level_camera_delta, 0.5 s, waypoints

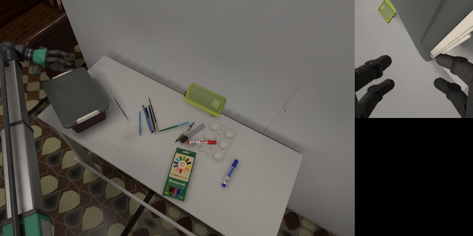R -482 865 827, 93 37 8, -38 88 28, 56, tips 18 -36 146, 18 37 147, -18 36 147, -18 -36 147. Camera 1025, 4 85 52, 100 -5 0

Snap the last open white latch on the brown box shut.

R500498499500500500499t500500500i500499500m500500500r500500500
